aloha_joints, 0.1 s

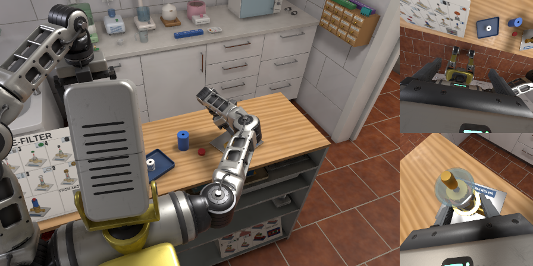R joints 93 46 -106 57 69 -109 132, 475 -507 79, -38 -56 -73, -83 55 0, 58. L joints 161 0 -125 58 -17 109 -132, 341 13 464, 0 0 -100, 0 -100 0, 110. Torso joints 407. Base. Camera -331 -29 931, 68 -26 -68, -35 -94 1
[2.807, -0.002, -2.182, 1.016, -0.289, 1.911, -2.307, 1.00, 1.616, 0.796, -1.855, 0.998, 1.197, -1.900, 2.299, 0.53, 0.407, 0.000, 0.000, 0.000]

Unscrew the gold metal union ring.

[2.806, -0.004, -2.181, 1.014, -0.289, 1.913, -2.307, 1.00, 1.655, 0.922, -1.875, 1.281, 1.094, -1.817, 2.210, 0.47, 0.407, 0.000, 0.000, 0.000]
